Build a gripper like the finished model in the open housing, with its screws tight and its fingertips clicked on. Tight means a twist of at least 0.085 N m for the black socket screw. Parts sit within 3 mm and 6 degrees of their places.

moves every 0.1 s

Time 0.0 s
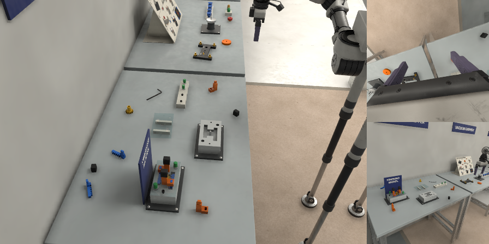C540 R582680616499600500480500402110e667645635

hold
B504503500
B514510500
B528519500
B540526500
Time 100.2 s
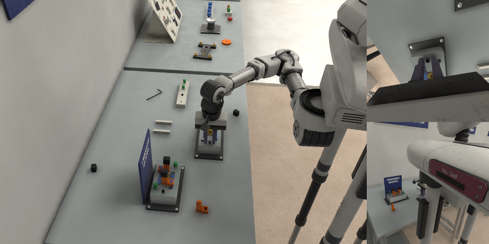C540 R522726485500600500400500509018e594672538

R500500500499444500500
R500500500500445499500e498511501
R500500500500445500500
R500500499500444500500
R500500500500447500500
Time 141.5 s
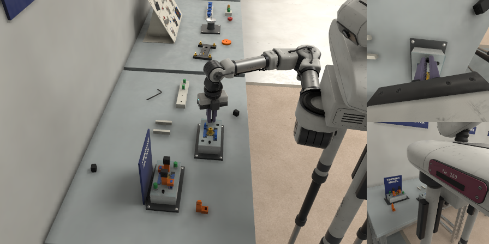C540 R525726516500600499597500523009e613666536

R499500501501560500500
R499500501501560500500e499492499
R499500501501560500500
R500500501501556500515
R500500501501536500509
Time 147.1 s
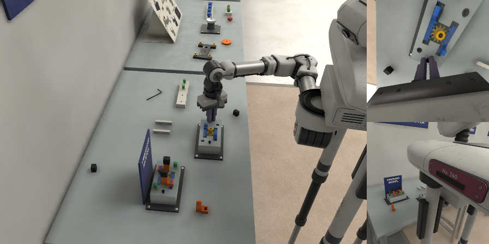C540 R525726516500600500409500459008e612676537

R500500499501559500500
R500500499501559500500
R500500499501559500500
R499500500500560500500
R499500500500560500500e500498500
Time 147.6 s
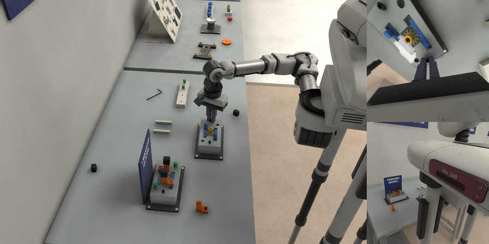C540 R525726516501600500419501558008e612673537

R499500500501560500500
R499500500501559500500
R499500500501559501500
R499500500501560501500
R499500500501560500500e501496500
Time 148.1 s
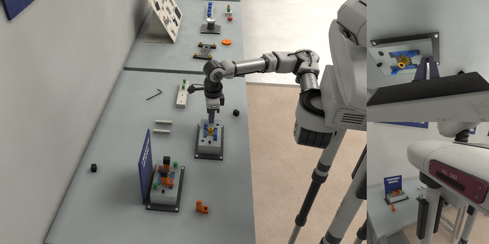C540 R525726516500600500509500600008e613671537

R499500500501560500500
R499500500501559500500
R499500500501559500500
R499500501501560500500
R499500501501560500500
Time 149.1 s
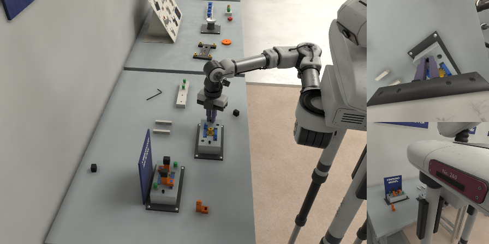C540 R525726516500600499588500452008e613663536

R500500501501556500514
R500500501501537500510
hold
hold
R500500501500500500500
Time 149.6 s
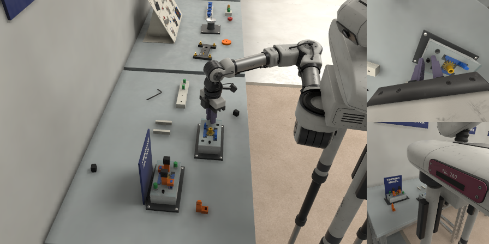C540 R525726516500600500552500414018e613661536

hold
hold
hold
R500500500500479500500
R500500500500457500500
R500500500500445500500e500512502
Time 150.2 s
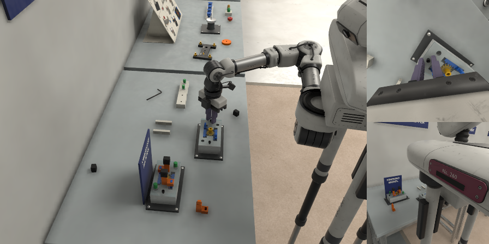C540 R525726516500600500573500432018e613662536

R500500500500444500500
R500500500500444500500
R500500500500444500500
R500500499500445499500
R500500499500445499500
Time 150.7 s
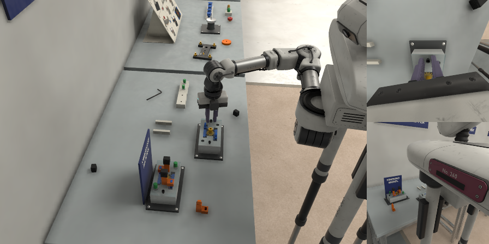C540 R525726516500600500598500522018e613666536

R500500500499444500500e500511501
R500500500499444500500
R500500501499445500500
R500500500500445500500
R500500500500444500500
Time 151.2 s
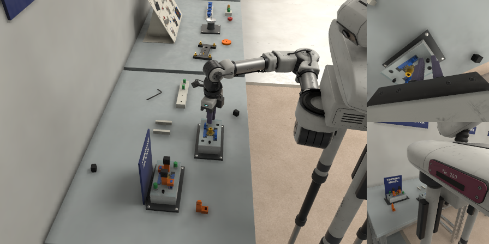C540 R525726516500600500546500589018e613670537

R500500500500444500500
R500500500499444500500
R500500500499445500500
R500500500499445500500e498509500
R500500500499445500500
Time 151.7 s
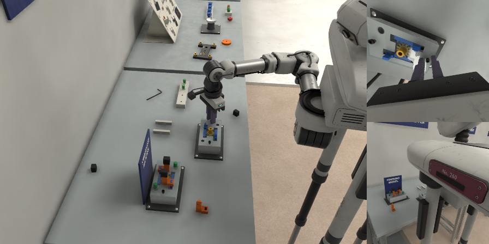C540 R525726516500600500444500583018e613672537

R500500500499444500500
R500500500500444500500
R500501500500444500500
R500500499500444500500
R500500500499445500500
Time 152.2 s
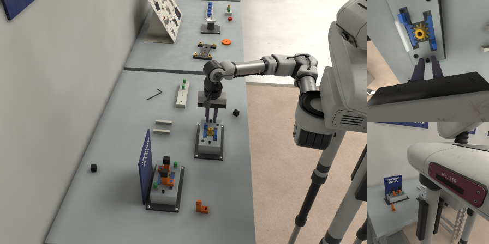C540 R525726516500600500400500500018e612675537

R500500500499445500500
R500500500500445500500
R500500500500448500500
R500500500500466500500
R500500500500486500500
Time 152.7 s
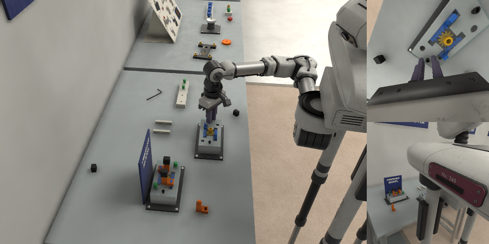C540 R525726516500600500435500424018e612677537

hold
R500500500500500499482
hold
R500500500500500500500
hold
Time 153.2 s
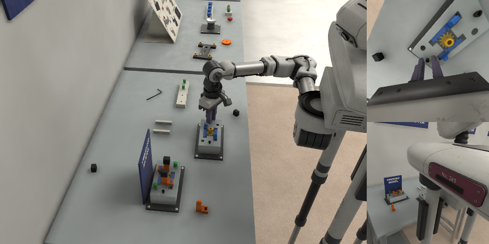C540 R525726516500600500437500423016e612677537

hold
hold
R500500500500504500500
R500500500500522500500
R500500500500541500500
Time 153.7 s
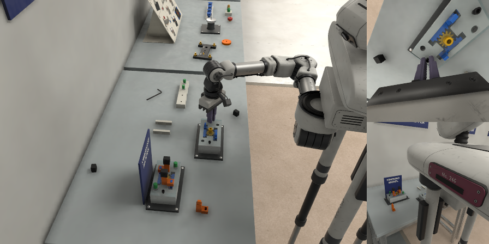C540 R525726516500600500433500426008e612676537

R500500500500553500500e500498500
R499500500501555500500
R499500500501556500500
R499500500501556500500
R499500500500556500500
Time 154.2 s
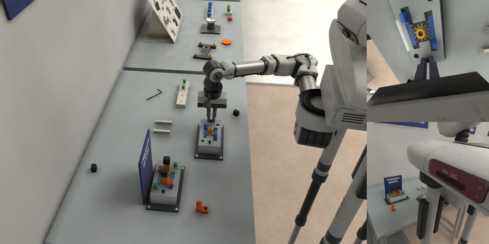C540 R525726516500600500402500518008e612674537

R499500500501555500500
R499500500501555500500e500497500
R499500500501555501500
R499500500501556501500
R499500500501556501500
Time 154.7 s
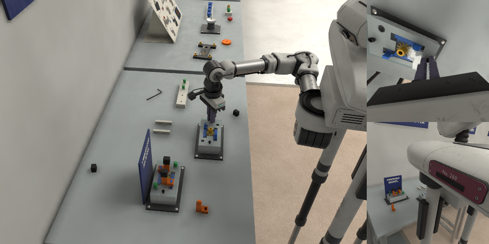C540 R525726516500600500459500591008e613672537

R499500500501556500500
R499500500501556500500e499497500
R499500500501555500500
R499500500501555501500
R499500500501556501500
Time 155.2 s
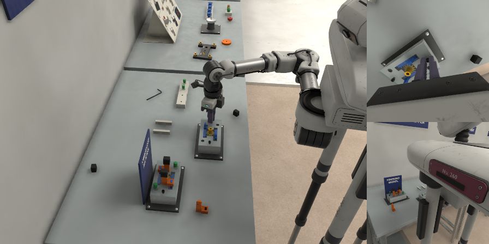C540 R525726516500600500552500585008e613670537

R499500500501556500500
R500500500500556500500
R500500500500556500500
R500500500500556500500e499494499
R499500500501556500500
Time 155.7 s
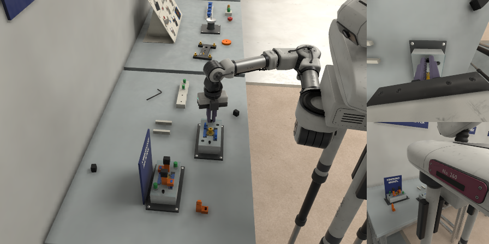C540 R525726516500600500600500505009e613666536

R499500500501556500500
R499500500501556500500
R499500500500557501500e501495499
R499500500501553501515
R499500501500535500509
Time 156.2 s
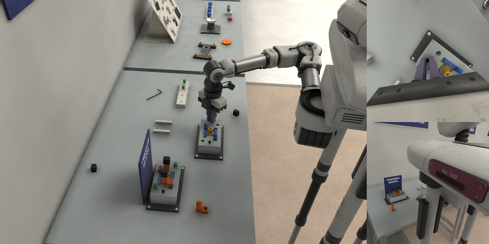C540 R525726516500600500562500421009e613662536

hold
R500500500500503500500
hold
hold
hold
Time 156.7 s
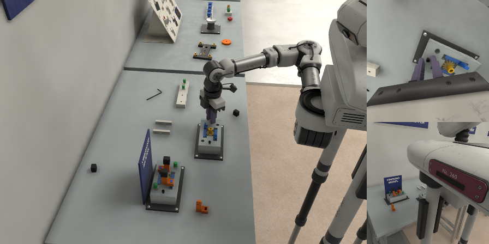C540 R525726516500600500551500414018e613661536

R500495500
R500489500
R500482500
R500479500
R500481500
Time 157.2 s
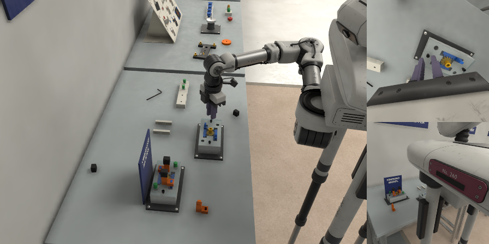C540 R525718516500600500551500414018e613658535

R500486500
R500492500
hold
hold
hold
B497498500
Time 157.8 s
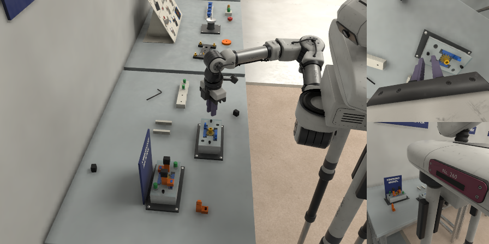C540 R525716516500600500551500414018e613656535

B490492500
B479483500
B467474500
B458468500
B451463500
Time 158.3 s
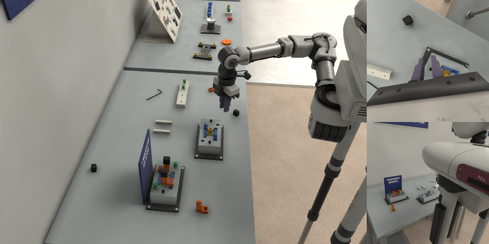C540 R541716524500600500551500414018e627656541

B449461500
B449460500
B452463500
B457467500
B466474500
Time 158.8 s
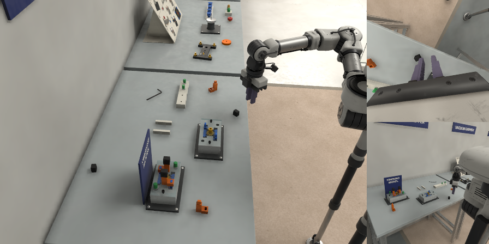C540 R569716537500600500551500414018e655656555

B476482500
B488491500
hold
hold
hold
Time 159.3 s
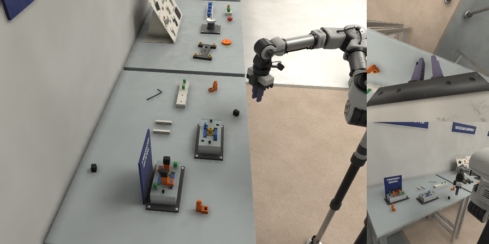C540 R574716539500600500551500414018e662656558

hold
hold
hold
R500496500
R499492500
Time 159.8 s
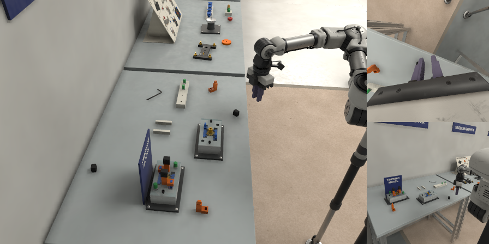C540 R574715539500600500551500414018e662656558

R496487503501497499500
R491485507501492498540
R482488516503484495540
R473494524506477493540
R464500530508470492540
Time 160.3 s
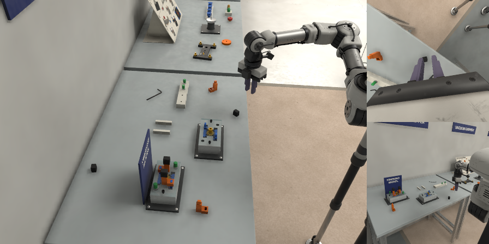C540 R566710547507600507571500429028e653652558

R459503535510466492539
R457505538512464493500
R455506538513464494500
R454506538514463496500
R453505538514463498500
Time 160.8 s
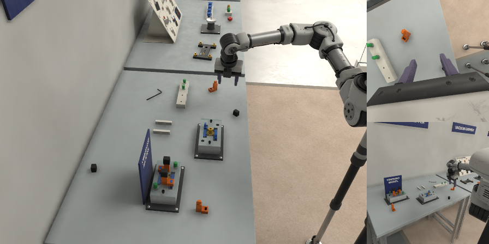C540 R543712566505595531599499484059e631652557

R452505538514463500500
R451505538514463502500
R450505537514463504500
R450505536514463505500
R450505535513463507500
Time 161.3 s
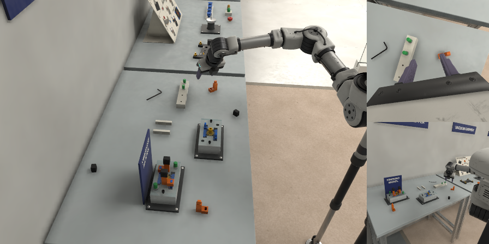C540 R519715584476585547589500546059e623656557

R450505534512463508500
R453506531510466509500
R458508526508470509500
R469511519506477507500
R480513512504484506500
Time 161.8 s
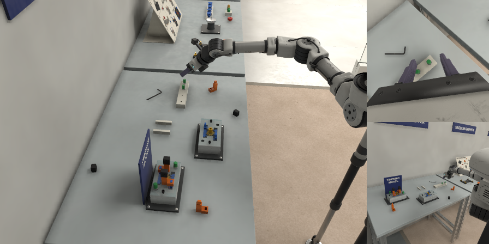C540 R499719597444574538556499583059e620668558

R490511506
R496508502
R499504500
hold
hold
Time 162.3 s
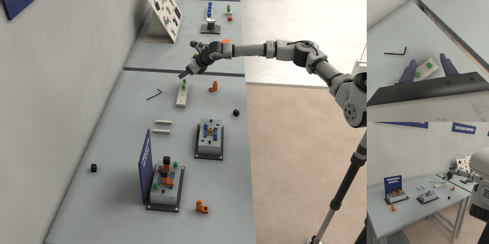C540 R497722598441572536552500585059e620672558

R500500500500499500500
hold
R500500500500500500500
hold
hold
R499504499500500500481
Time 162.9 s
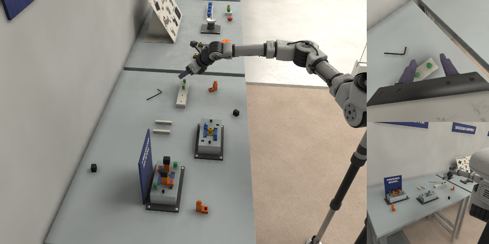C540 R497722598441572536552500585059e620672558

R499508499500500500475
R500515499
R500518499
R500518499
R500514499
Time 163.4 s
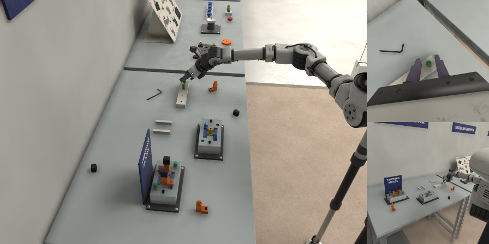C540 R497728598441572536552500585034e619675558

R500510500
R500506500
hold
R500501500
R500500500500500500466
hold
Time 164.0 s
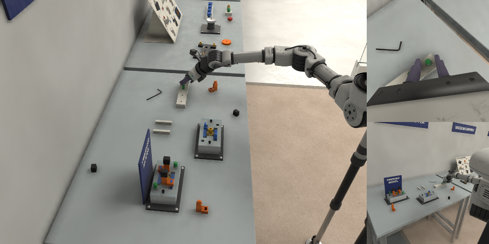C540 R497731597441572536552500585034e619677558

hold
hold
hold
hold
hold
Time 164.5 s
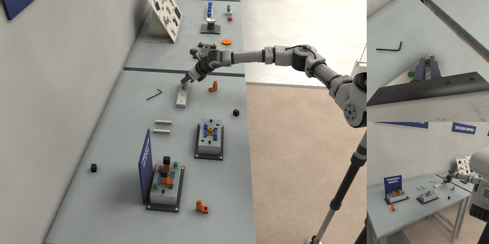C540 R497731598440572536552500585012e619677558

hold
R500496500
R500490500
R500477499
R501469496
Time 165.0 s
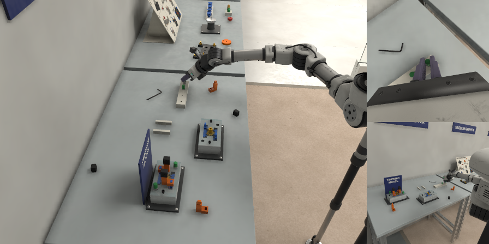C540 R497727597441572536552500585012e620675558

R505468488
R509474477
R514484464
R518491454
R521496448
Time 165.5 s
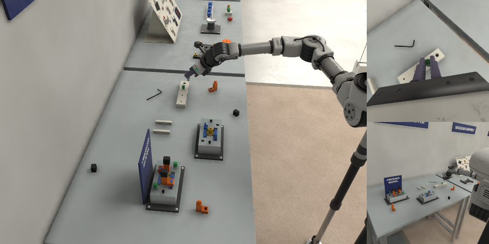C540 R502716584440572536552500585012e627666559

R521498446
R521499446500500500500
R521498446
R522498446e508492500
R522498445e504490499
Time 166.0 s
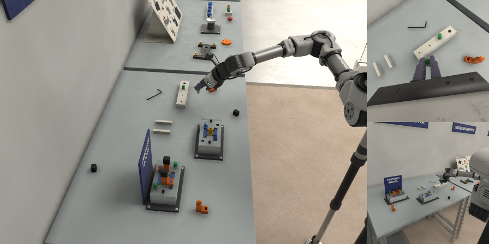C540 R513714556440571537552500585012e634662560

R521498445e499491498
R521498445500500500500e496493498
R521498445e493494498
R521498445e488494497
R519499448500500500500e483496496
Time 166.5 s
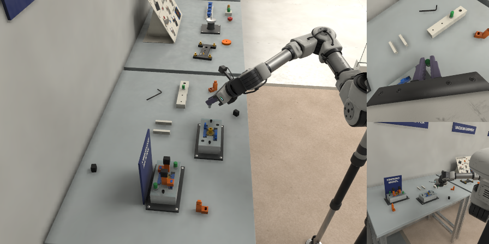C540 R524713529440571537552500585012e632658559

R517501453e481498496
R513506465e483499496
R509510477
R505511489
R502508495
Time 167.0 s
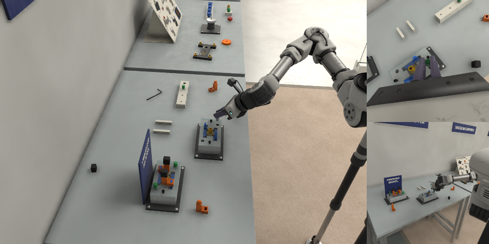C540 R530716513440571537552500585012e625658557

R500505499
hold
hold
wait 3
R500500500500500501500
hold
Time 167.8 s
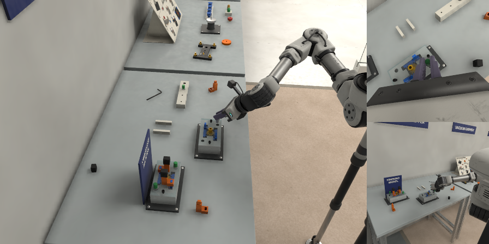C540 R530717513440571537552500585012e625659558

hold
hold
R501501500499500499500
R501503499498500499500
R501504499
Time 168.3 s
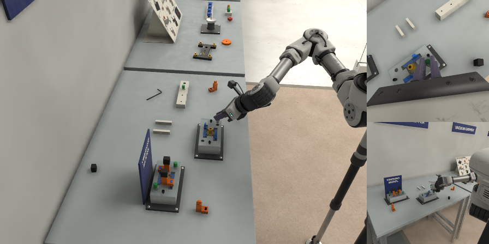C540 R530718513440572535552501585012e625660558

R501505500
R500505500
R500504500
hold
R500501500
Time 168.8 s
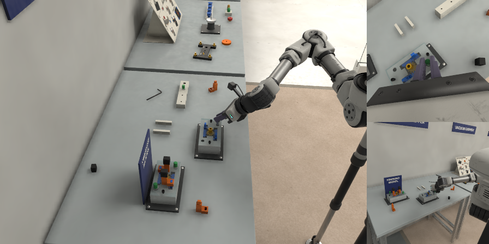C540 R531720513440572535552501585012e625661558

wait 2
R500502500
R500504500
R500506499
R500507499
R500506500
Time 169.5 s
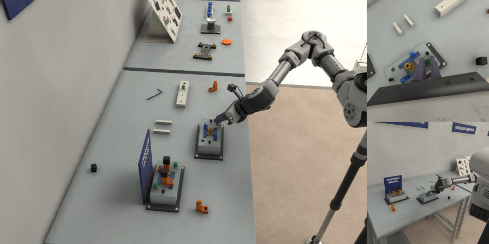C540 R531722513440572536552501585012e624662558

R500504500
R500502500
hold
hold
R500501500500499500514
R500501500500499500511
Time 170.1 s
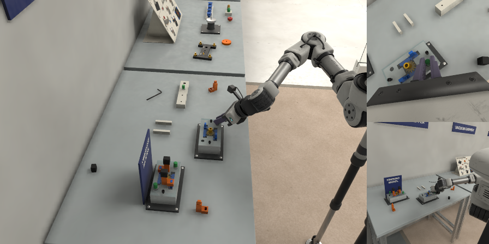C540 R531723513440572535552501586012e624663558

hold
hold
hold
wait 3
R500495500
R499490500
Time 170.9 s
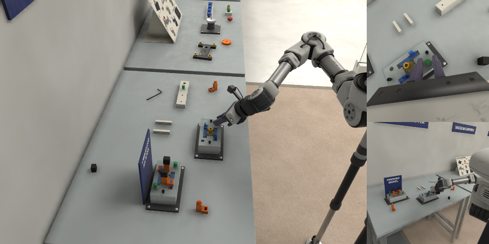C540 R531723513440572535551501586023e625663558

R498483503
R496479507500501500536
R492481518e510488500
R486486528e513493502
R480493541e515498503
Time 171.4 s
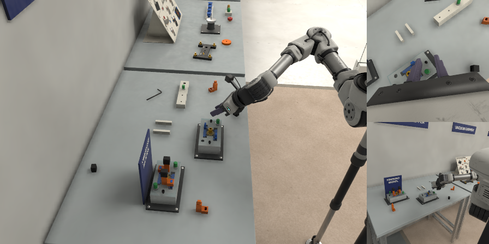C540 R527714519440572536552501585039e629658558

R477500547e512503503
R475503552
R475502551
R475502551
R475502552
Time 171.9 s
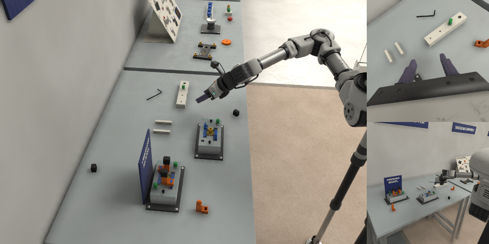C540 R516714541440572535552501585059e632661559

R475503552501500499500
R475503551
R475502550e487505498
R475502551e484505497
R476503548
